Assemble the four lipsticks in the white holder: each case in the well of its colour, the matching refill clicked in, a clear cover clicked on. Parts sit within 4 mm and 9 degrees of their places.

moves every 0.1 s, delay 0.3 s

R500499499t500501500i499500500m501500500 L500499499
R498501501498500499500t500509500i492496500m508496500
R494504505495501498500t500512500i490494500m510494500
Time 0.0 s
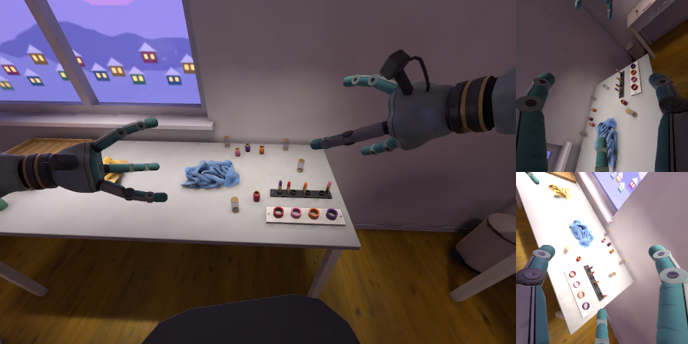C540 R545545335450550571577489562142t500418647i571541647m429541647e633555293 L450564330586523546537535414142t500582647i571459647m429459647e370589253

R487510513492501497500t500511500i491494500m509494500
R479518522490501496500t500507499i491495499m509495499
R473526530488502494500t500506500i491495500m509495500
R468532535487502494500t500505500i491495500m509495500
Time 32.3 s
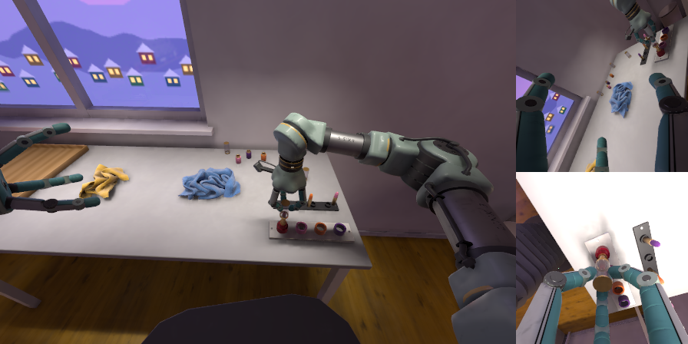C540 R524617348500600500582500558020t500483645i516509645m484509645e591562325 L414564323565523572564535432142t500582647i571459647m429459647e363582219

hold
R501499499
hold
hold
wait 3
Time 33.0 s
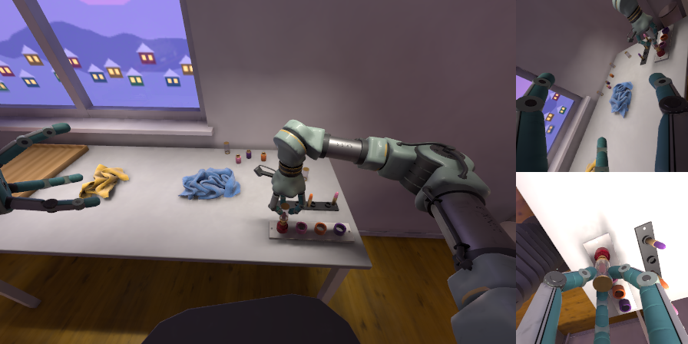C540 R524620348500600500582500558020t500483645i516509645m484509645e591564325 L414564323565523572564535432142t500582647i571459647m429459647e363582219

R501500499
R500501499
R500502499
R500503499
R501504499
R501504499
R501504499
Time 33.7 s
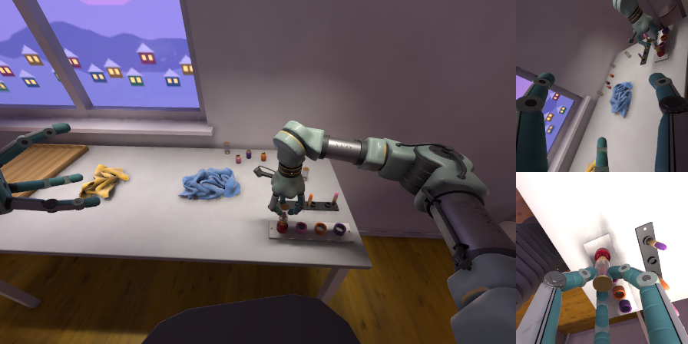C540 R524620348500600500582500558020t500483645i516509645m484509645e591564325 L414564323565523572564535432142t500582647i571459647m429459647e363582219

R501504499m531480475
R501504499
R501503499
R501503499
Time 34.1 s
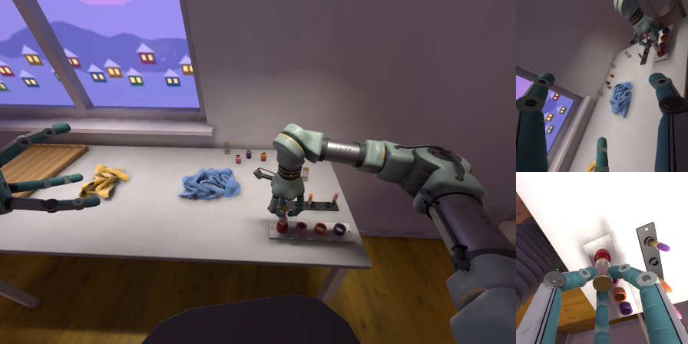C540 R524622348500600500582500558020t500483645i516509645m484509645e591566325 L414564323565523572564535432142t500582647i571459647m429459647e363582219

R501504499
R501503499
hold
hold
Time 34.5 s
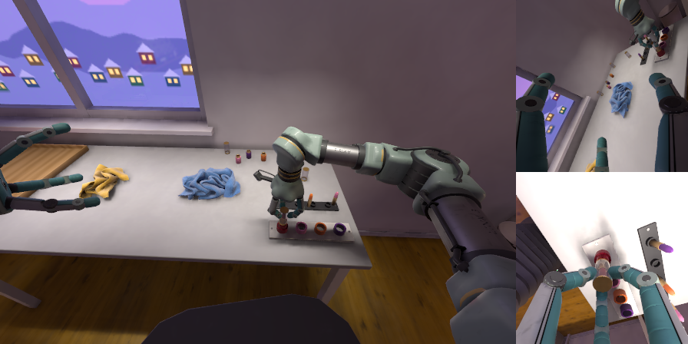C540 R524624348500600500582500558020t500483645i516509645m484509645e591567325 L414564323565523572564535432142t500582647i571459647m429459647e363582219

hold
R501503499
R501506499
R502509499
R502511499
R502511499t500526484i468480474m532480475
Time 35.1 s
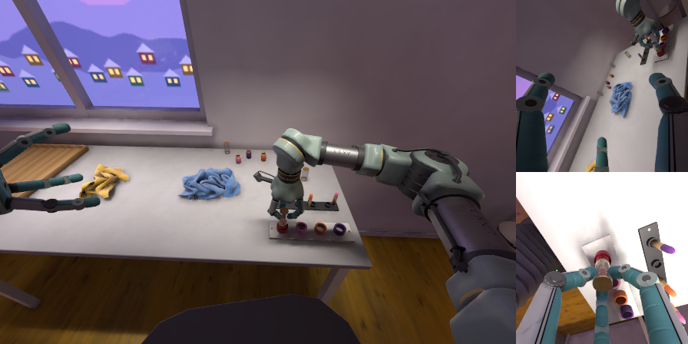C540 R524625348500600500582500558020t500483645i516509645m484509645e590567325 L414564323565523572564535432142t500582647i571459647m429459647e363582219

R502511500499500500500t500527483i467480474m534481473
Ri466480473m535480472
hold
hold
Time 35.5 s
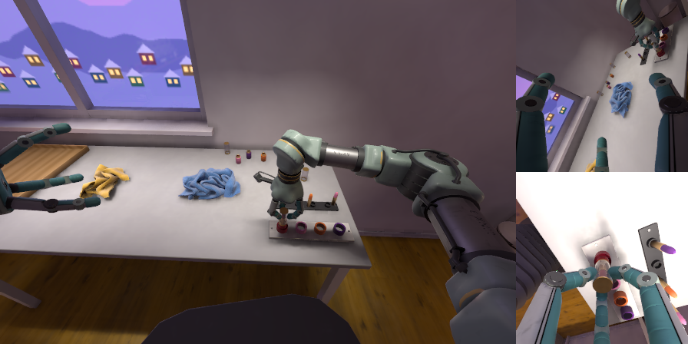C540 R524626349500600501582500558020t500483645i516509645m484509645e591568325 L414564323565523573564535432142t500582647i571459647m429459647e363582220

R502512499
R502514499
R502516498
R502518498
hold
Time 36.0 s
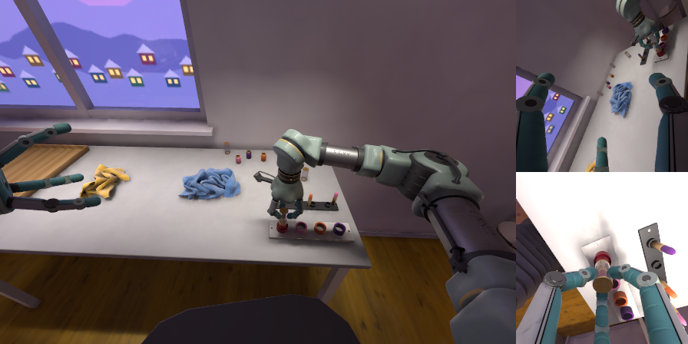C540 R524626349500600500582500558019t500483645i516509645m484509645e591568325 L414564324565523572564535432142t500582647i571459647m429459647e363582220

hold
hold
R502508499t500514493i481489489m520488489
R502500499t500499500i499500500m501500500e499503500
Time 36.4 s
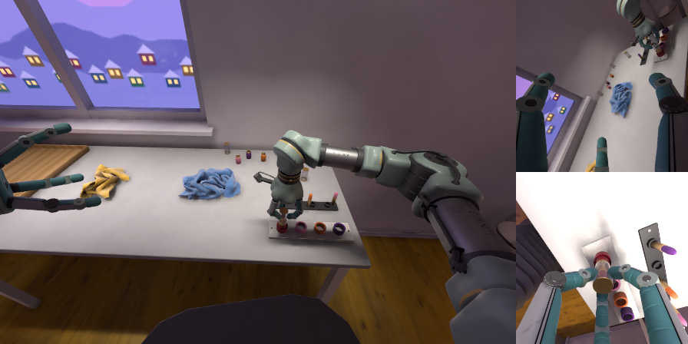C540 R524626349499600501582500558019t500484644i516510644m484510644e590569326 L414564324565523573564535432142t500582647i571459647m429459647e363582221

R502499499t500499500i501500500m499500500
Rt500498500i502501500m499501500
R501499498t500498500i502502500m498501500
R501497498t500491501i507504501m494504501
R501493498t500487501i510505501m489506501
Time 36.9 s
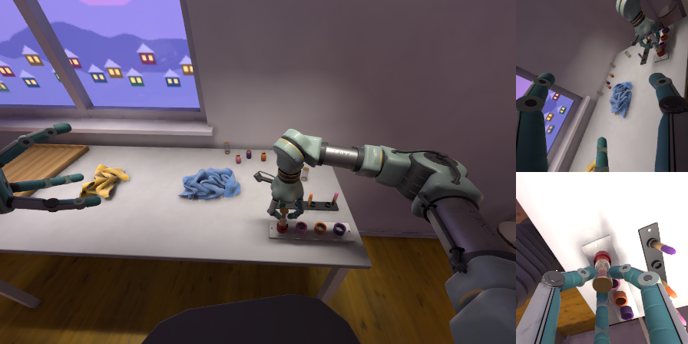C540 R524625348500600500582500558023t500481645i517510645m482510645e590568325 L414564324565523572564535431142t500582647i571459647m429459647e363582219

R501489499t500490501i508504501m492505501
R501486499
R501483499501500500500
R501481499505500502500
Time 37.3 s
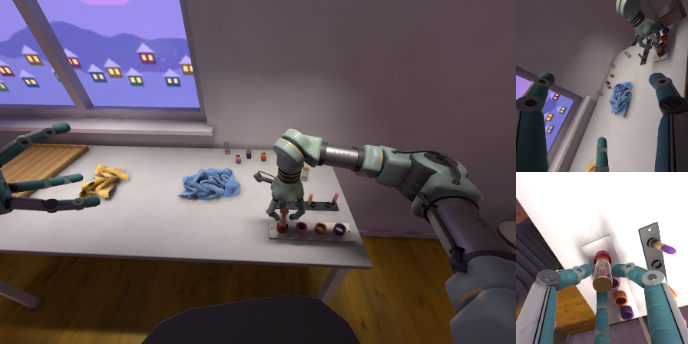C540 R524625348500600500582500558038t500473646i523514646m476514646e591568325 L414564323565523572564535431142t500582647i571459647m429459647e363582219

R502480498509501503500t500499500
R502482498513501505500
R502484497516500505500
R502487498518500505500
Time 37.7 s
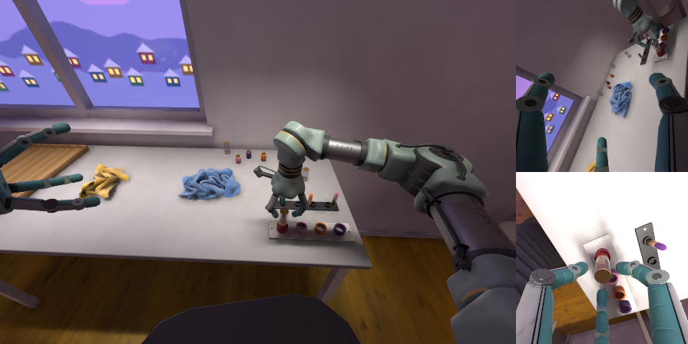C540 R524619348499600502582499558048t500468646i528516646m472517646e591565325 L414564323565523572564535431142t500582647i571459647m429459647e363582219

R501489497518500505500
R501492498516500505500
R501495498514500505500
R501498498509500503500
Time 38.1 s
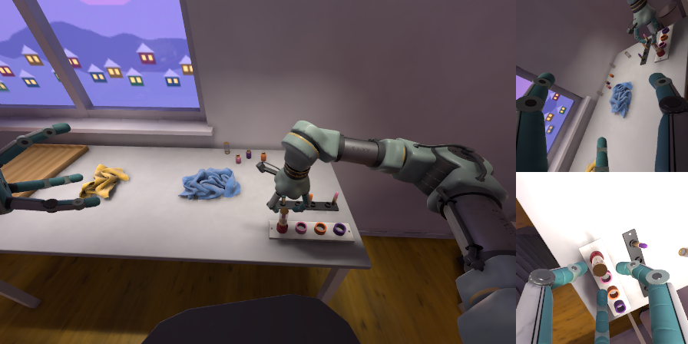C540 R524614348493598521582494557049t500467646i528516646m472517646e597563322 L414564323565523572564535431142t500582647i571459647m429459647e363582219

R501499498
hold
hold
hold
